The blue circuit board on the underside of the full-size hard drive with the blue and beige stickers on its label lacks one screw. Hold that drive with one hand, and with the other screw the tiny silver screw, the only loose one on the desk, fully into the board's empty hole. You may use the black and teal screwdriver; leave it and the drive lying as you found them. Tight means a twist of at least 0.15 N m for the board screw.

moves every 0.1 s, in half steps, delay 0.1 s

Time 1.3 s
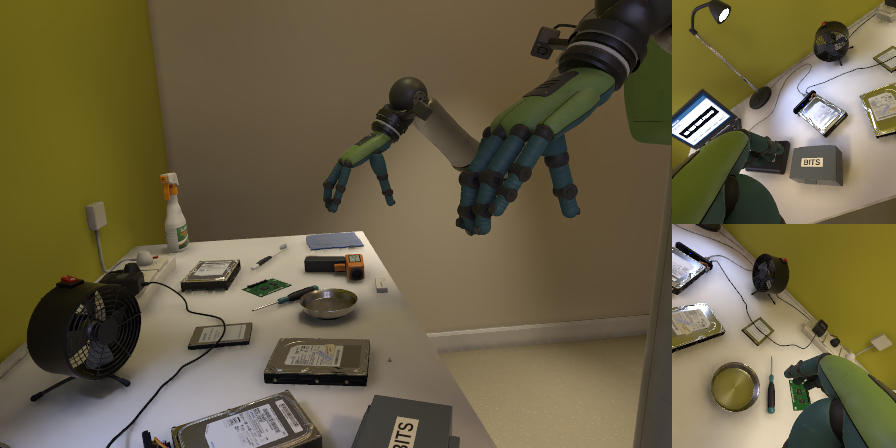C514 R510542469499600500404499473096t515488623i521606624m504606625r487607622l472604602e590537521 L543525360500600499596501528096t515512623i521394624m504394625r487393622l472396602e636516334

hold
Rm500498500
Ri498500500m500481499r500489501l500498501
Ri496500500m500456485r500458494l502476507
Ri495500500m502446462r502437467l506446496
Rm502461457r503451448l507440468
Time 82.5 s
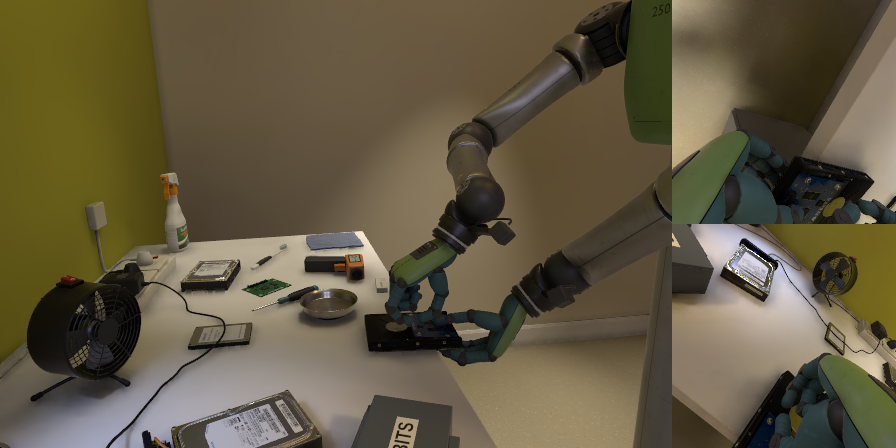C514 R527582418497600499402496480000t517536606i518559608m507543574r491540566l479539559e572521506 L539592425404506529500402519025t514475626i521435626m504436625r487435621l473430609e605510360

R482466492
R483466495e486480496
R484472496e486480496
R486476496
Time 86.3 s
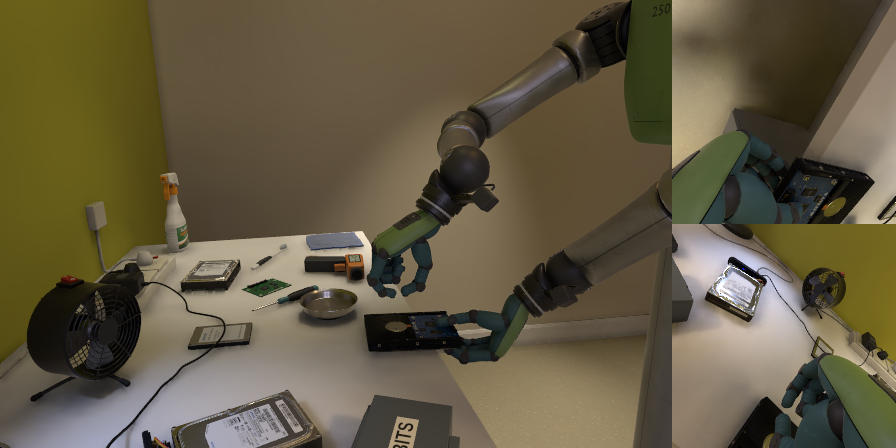C514 R521571416496600499402496480000t517536606i518559608m507543574r491540566l479539559e568514504 L540592425404506529500402519013t515471626i521442625m504444622r487439622l473436609e605510360

Li499511496m501510495
Lt502478494i499511496r501504499
Lm500508495
Lt502477493
hold
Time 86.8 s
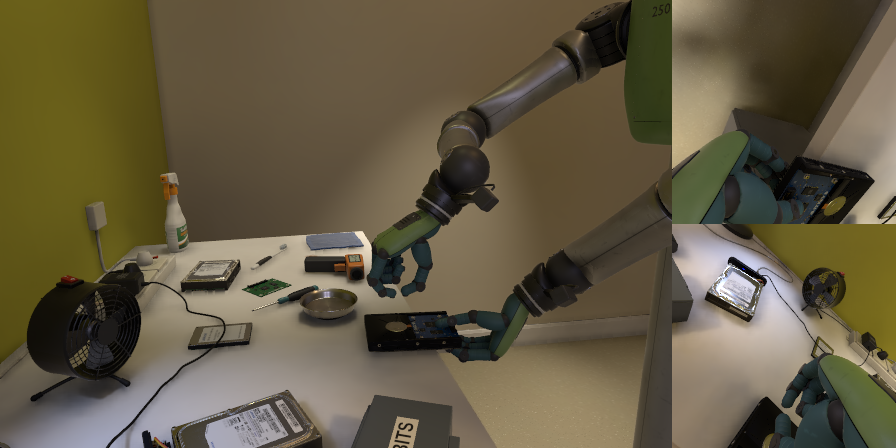C514 R521571416496600499402496480000t517536606i518559608m507543574r491540566l479539559e568514504 L540592425404506529500402519011t516471626i522443624m504446621r488447621l472438609e605510360

hold
Rt500499501i500501502m499500501
Rt501492509i498511511m499501512r499499505l500500502
Rt500477517i498527517m498510532r499502527l501498514
Rt499463516i501539513m498538546r497527550l499509538
Rt500463507i503530504m497559536r497554547l493541546
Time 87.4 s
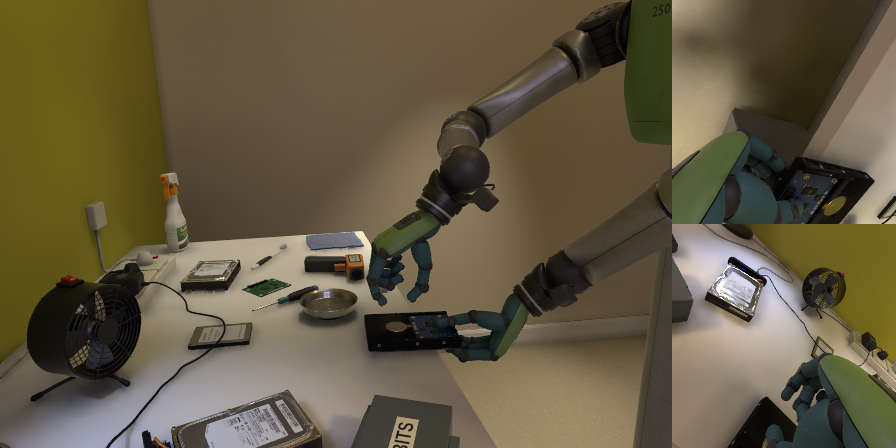C514 R521571416496600499402496480029t518520621i516580624m505548599r490539585l480537570e568514504 L540592425404506529500402519011t516470626i522443624m504446621r488447621l472438609e605510360

Rt498477500i505517498m500550516r497561525l492564526
Rt498489498i503506498m501524501r501534506l492553502
Rm501509499r501515498l499526492
Rr501507498
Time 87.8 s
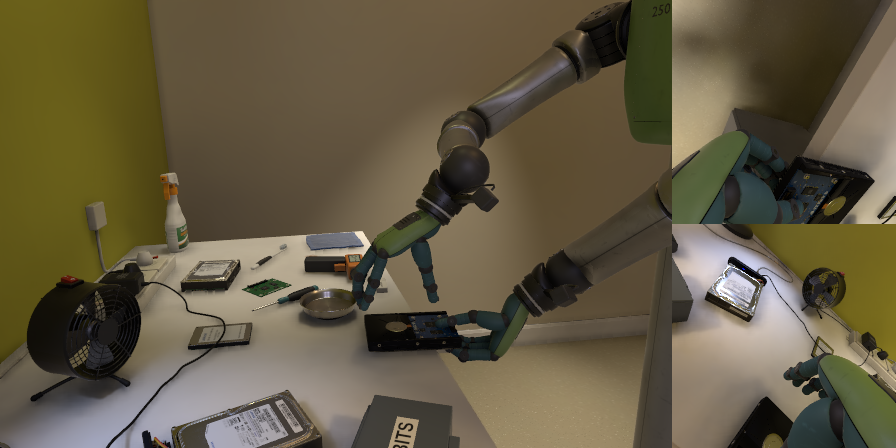C514 R521571416496600499402496480096t516489623i521603625m504603625r487600623l471600605e568514504 L540592425404506529500402519011t516470626i522443624m504446621r488447621l472438609e605510360

R497500503500502500500t500505501i500496500m500494500r500498499l502494503 Lt501477494
R493500510500506500500t500511501i500491500m500488500r500490500
R484500523498514499500t500515501i500492499m500488500r500488500l500494503 Lt501477493
R474500537498522499500t500513500i500495498m500488500r500488500l500494503
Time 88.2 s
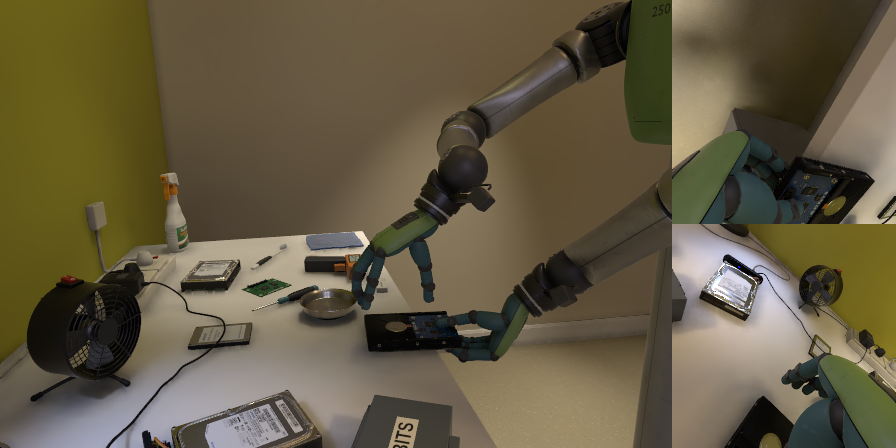C514 R520571418496600499402496483084t515497624i521594627m504596625r488596622l473597606e568514505 L540592425404506529500402519011t516471627i522443624m504446621r488447621l472438609e605510360

R466500549497528501500t500512500i500493499m500488500r500488500l500492503
R462500554497532501500t500513500i500488500m500488500r500488500l500490502
R459500556496532500500t500512500i500487500m500488500r500488500l500488501e497496518
R459500556496532500500t500510500i500488500m500488500r500489500l500488500
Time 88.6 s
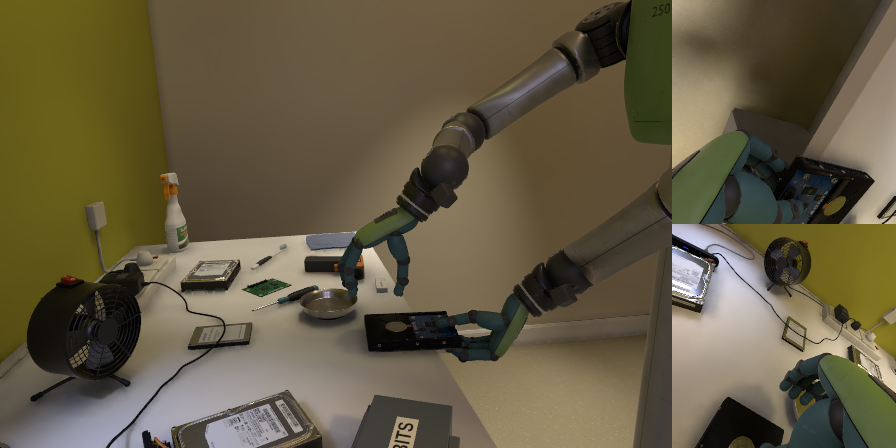C514 R512571428496600498400496505054t515513624i521582625m504581625r488581622l472586609e568515508 L540592425404506529500402519011t516470626i522443624m504446621r488447621l472438609e605510360

R458498558497534501500t500499500i500499500m500499500r500496500l500493500
R461500557498534499500t500502500i500498500m500500499r500496500l500494500
R461500557498532499500t500502500i500496500m500497500l500497500 Lm500507496
R461500557498532499500t500504500l500498500
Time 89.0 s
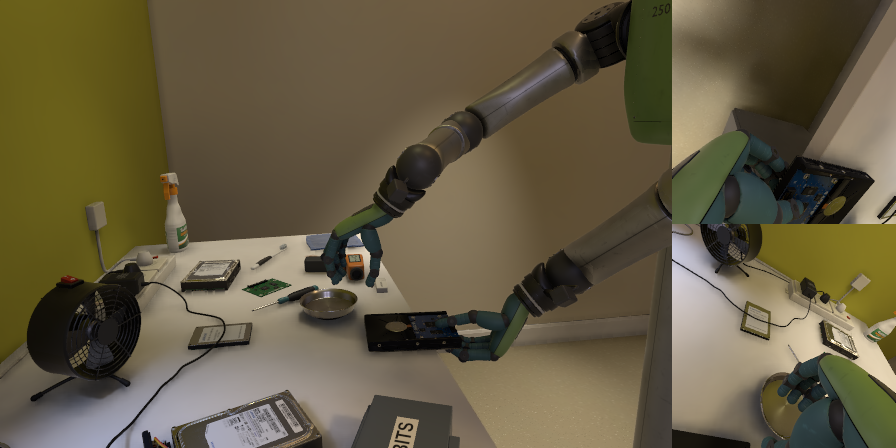C514 R503571441496600496405497530043t515518625i521576625m504576625r488573622l472575609e568515511 L540592425404506529500402519011t516470626i522443624m504446621r488447621l472438609e605510360

R459500556497534501500t500501500i500499500m500499500l500499500e494492504 Lm501507496
R459500556497534501500t500505499i500498500m500500499e493490501
R459498556497532501500t500502500m500499500e496492500
R461500557497532501500t500503500m500499500e494492498
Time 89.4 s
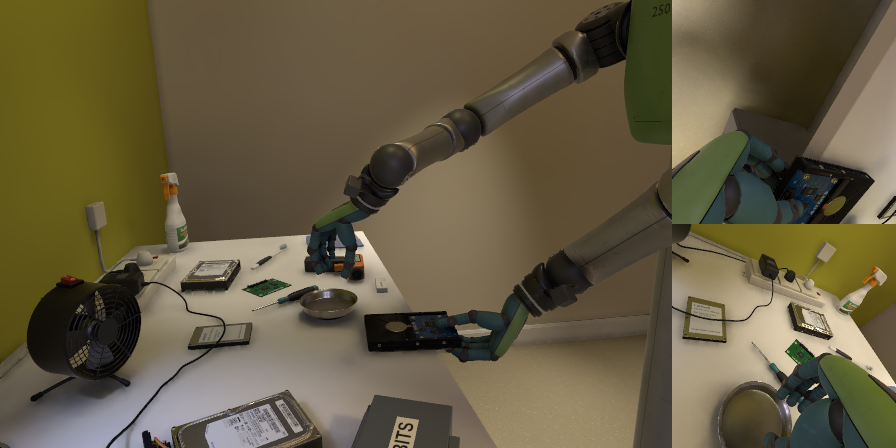C514 R494571454495600495415498553035t515522624i520572625m504573625r488571622l472574609e567513512 L540592425404506529500402519011t516470626i522443624m505446621r488447621l472438609e605510360

R460502559497534501500t500503500i500499500m500498500
R458504558498534499500t499500500i501500500m500499500
R456512553498528499500 Li499509496
R457524545497520501500t500498500
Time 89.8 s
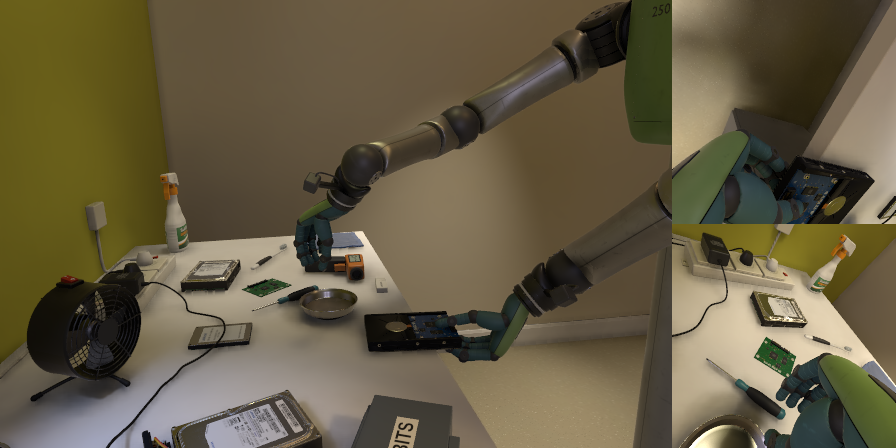C514 R485571467494600495431500573032t515524624i521571625m504571625r488571622l472574609e566512511 L540592425404506529500402519011t516470626i522443624m505446621r488447621l472438609e605510360

R464534533499512502500
R474534521
R480528511
R487520505
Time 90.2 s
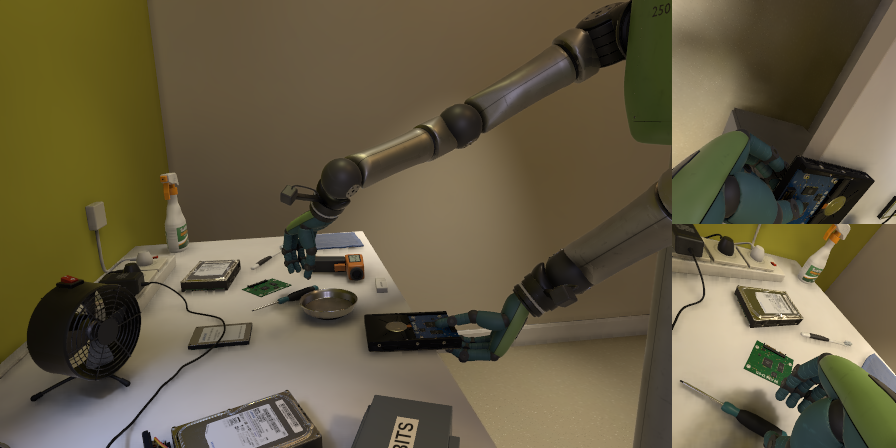C514 R477579473493600494437500578033t515522624i521571625m504571625r488571622l472574609e565511505 L540592425404506529500402519011t516470626i521443624m505446621r488447621l472438609e605510360

R495510502
R497502501
hold
Lr499501499
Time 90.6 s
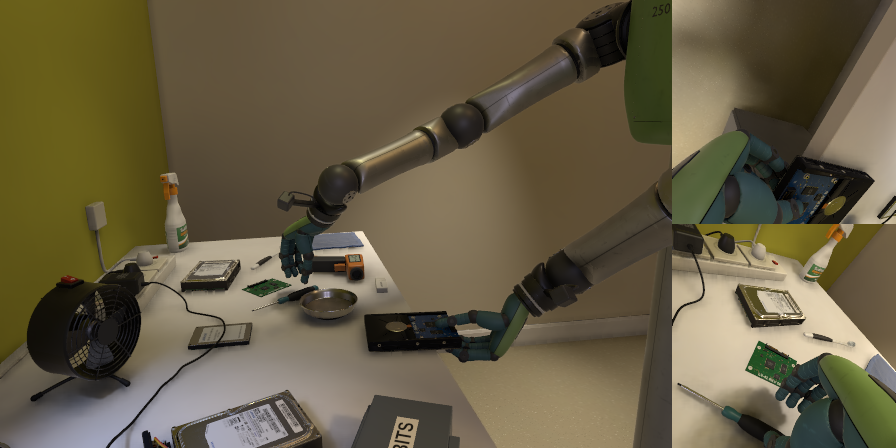C514 R476581474493600494437500578034t515522624i521571625m504571625r488571622l472574609e565511502 L540592425404506529500402519011t516470626i521443624m505446621r488447621l472438609e605510360

hold
R503502499498500499500
R504506500497500497500 Lr501501499
R507512499494500493500
R512518497490498492500 Lr502501499
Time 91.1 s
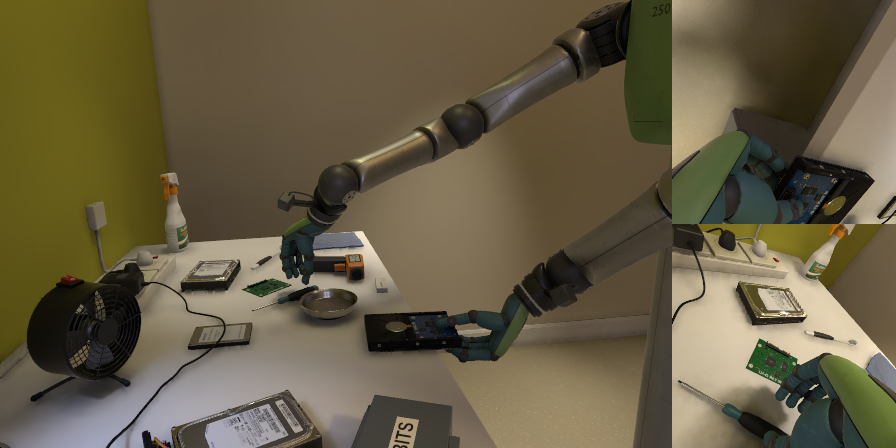C514 R477581474495600493437502578034t515522624i521571625m504571625r488571622l472574609e565511502 L540592425404506529500402519011t516470626i521443624m505446621r488447620l472438609e605510360

R512526497492498494500
R506530500 Lr500502500
R503526499498500499500 Lr499502501
R500516500
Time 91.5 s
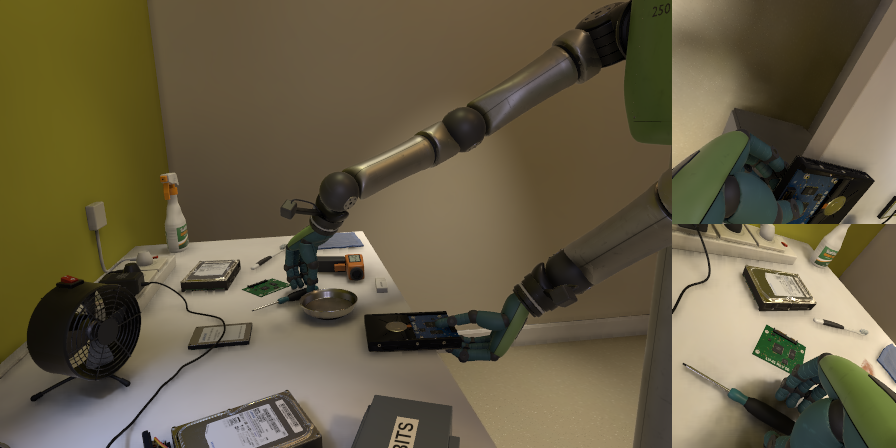C514 R479587473498599488436508577034t515522624i521571625m504571625r488571622l472574609e566513502 L540592425404506529500402519011t516470626i521443624m505446621r489448620l472438609e605510360

R500508500 Lr499502500
Lr499501499
hold
Lr500500498
Lr501500498
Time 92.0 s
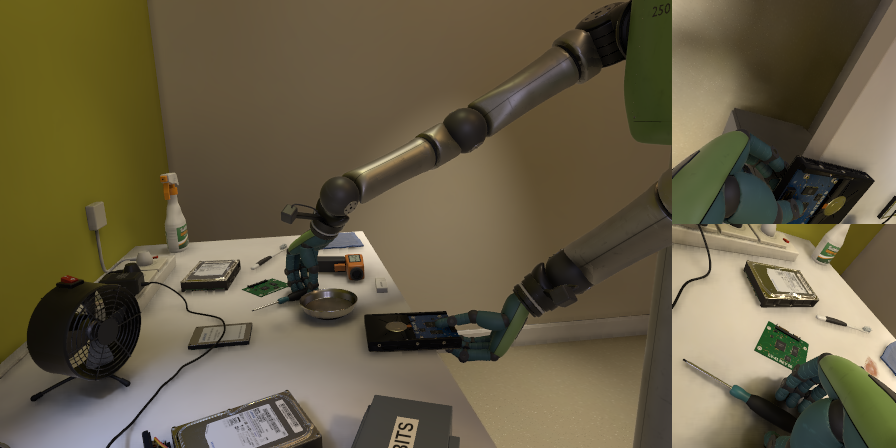C514 R479588473498599488436508577034t515522624i521571625m504571625r488571622l472574609e567513501 L540592425404506529500402519011t516470626i521443624m505446621r487448620l472438609e605510360

R500502500 Li500508497
R500504500 Lr502500500
hold
Lr501502501
Lr500503501
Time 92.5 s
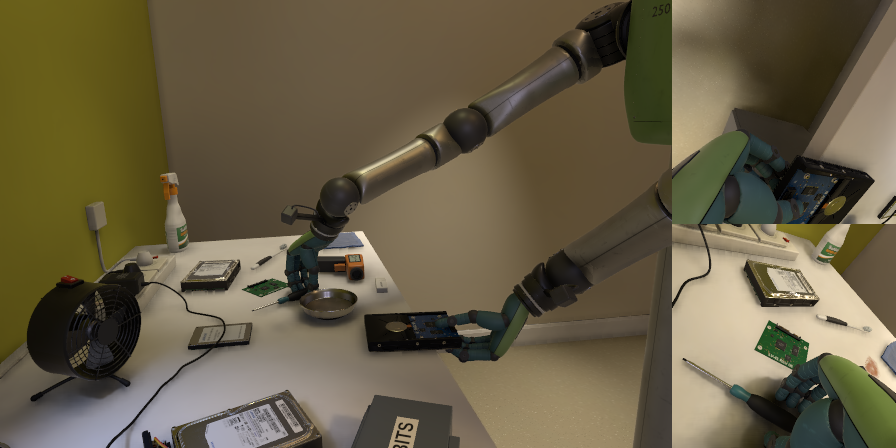C514 R479589473498599488436508577034t515522624i521571625m504571625r488571622l472574609e567513500 L540592425404506529500402519011t516470626i522443624m505446621r489447619l472438609e605510360

Lr499504501
Lr499503500
R500502500 Lr499502499
R500504500 Lr498500498
Lr498497499
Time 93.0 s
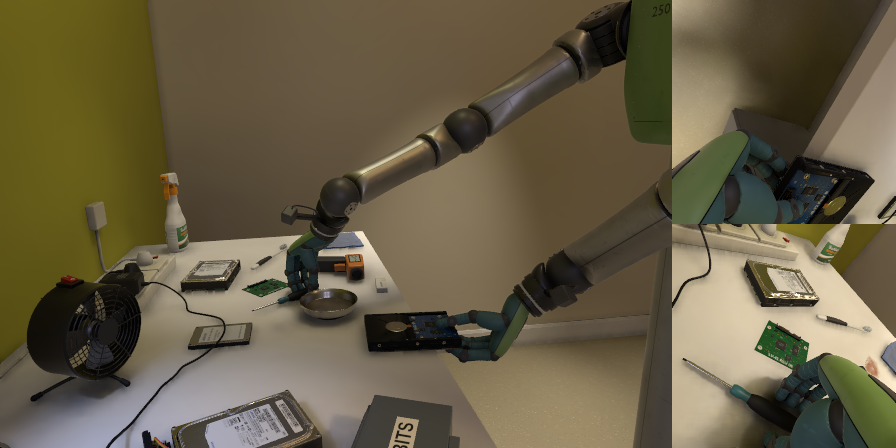C514 R479589473498599488436508577033t515522624i521571625m504571625r488571622l472574609e567513500 L540592425404506529500402519011t516470626i522443624m505446621r488448621l472438609e605510360

R500504500 Lr499496499
Rm499501501 Lr502498499
Lt501477493r502501500
hold
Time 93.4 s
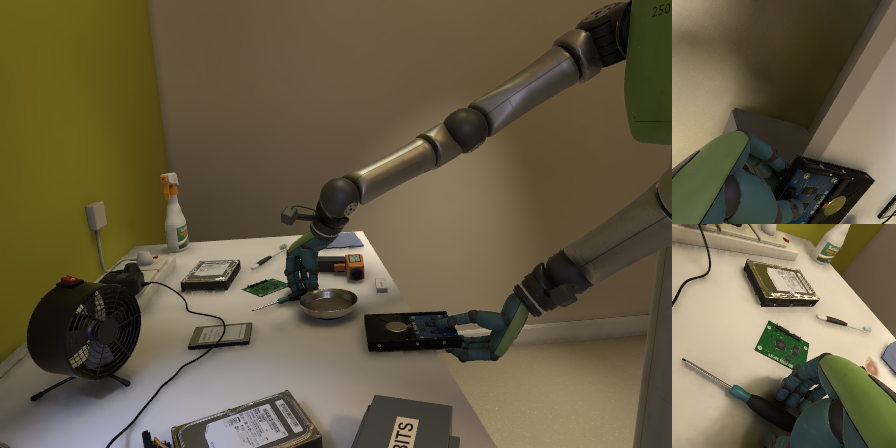C514 R479589473498599488436508577033t515522624i521571625m504570624r488571622l472574609e567513500 L540592425404506529500402519011t516470626i522443624m505446621r487445620l472438609e605510360

Rt500505500i500495500m500496501r500495500l500495500 Lr500502500
R500504500504500502500 Lr500501500
R501506498505500504500i500495500m500496500r500495500l500495500
R502506496507500505500t500501500i500499500m501500500
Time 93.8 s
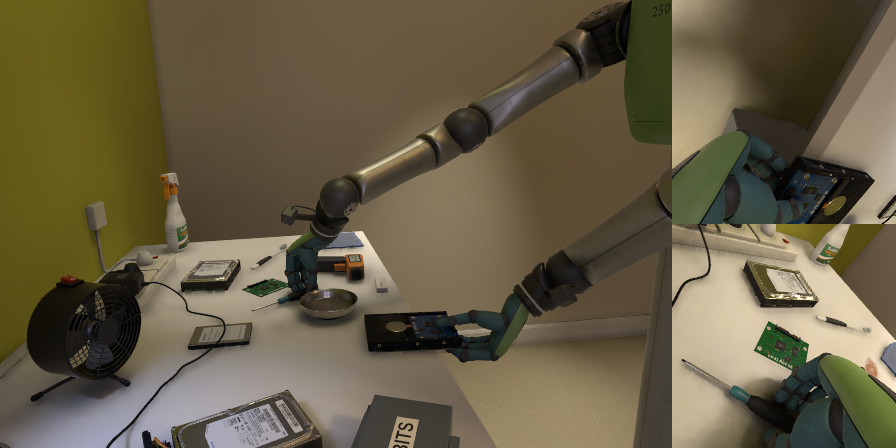C514 R479589473497599489436507577026t515526624i521567625m504567625r488567622l472570609e567513500 L540592425404506529500402519011t517470626i522443624m505446621r488447620l472438609e605510360

R503506499507500505500t500508498i499496499m500498499
R500506500505502504500t501517495i499492497m500496499
R500506500503502503500t502523492i499488496m500494498
Rt502515495i500491497m500496499r500496500l500495500
